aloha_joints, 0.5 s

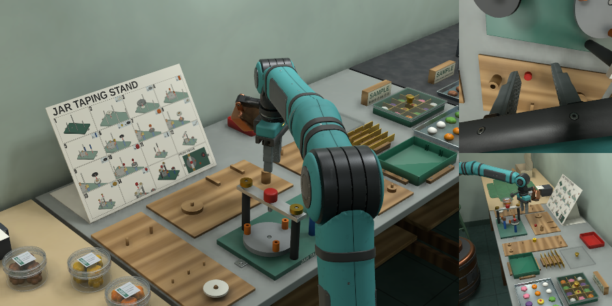R joints 46 18 81 0 81 -58, 604 -561 130, 0 0 -100, -21 98 0, 42. Base. Camera -220 745 997, 52 -71 -48, -81 -59 0
[0.803, 0.316, 1.409, 0.004, 1.410, -1.012, 0.39, 0.000, 0.000, 0.000]

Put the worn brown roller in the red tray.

[0.912, 0.114, 1.699, 0.002, 1.328, -1.120, 0.39, 0.000, 0.000, 0.000]
